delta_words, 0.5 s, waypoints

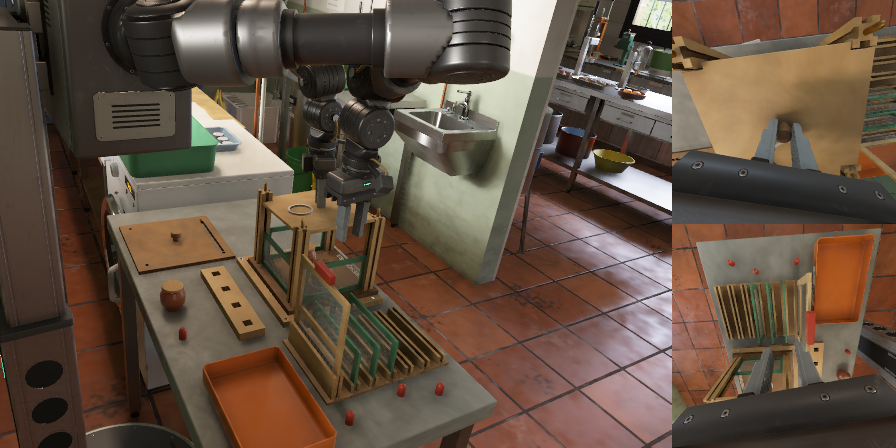R 82 455 884, 0 100 0, -77 0 -64, 30. L 29 529 1177, 8 100 -5, 17 -6 -98, 19. Base. Camera 762, 6 45 89, 99 -12 0

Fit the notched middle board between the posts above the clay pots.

R right 0 tipaway 0 L right 2 down 63 near 1 tipaway 3 tipleft 4 close 19 B500500500
